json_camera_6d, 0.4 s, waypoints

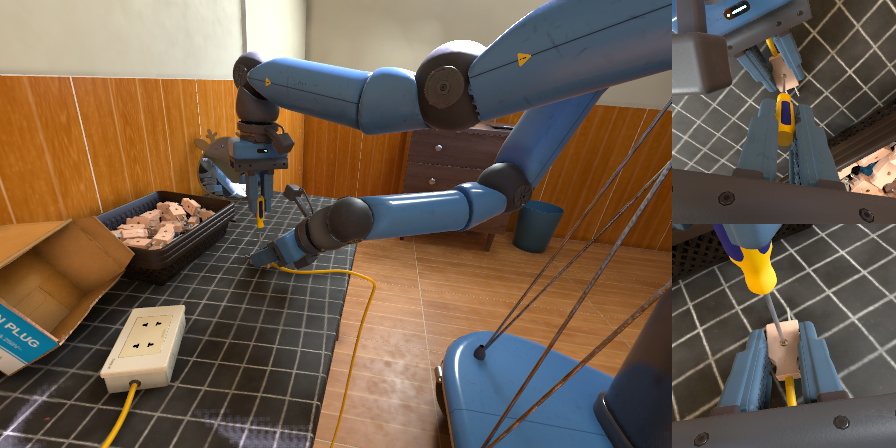R -147 65 667, -76 32 56, 46 -33 82, 25. L -145 -37 626, -7 91 40, -88 13 -45, 15. Camera 879, 7 -91 -40
{"right": {"position": [-0.147, 0.065, 0.667], "rotation": [-0.450, -0.886, -0.106, 0.464, -0.334, 0.820], "gripper": 0.025}, "left": {"position": [-0.145, -0.037, 0.626], "rotation": [0.467, 0.386, -0.795, -0.881, 0.129, -0.455], "gripper": 0.015}}

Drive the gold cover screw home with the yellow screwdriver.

{"right": {"position": [-0.148, 0.066, 0.668], "rotation": [-0.452, -0.886, -0.105, 0.464, -0.334, 0.821], "gripper": 0.000}, "left": {"position": [-0.146, -0.033, 0.628], "rotation": [-0.464, 0.327, -0.823, -0.883, -0.246, 0.400], "gripper": 0.000}}
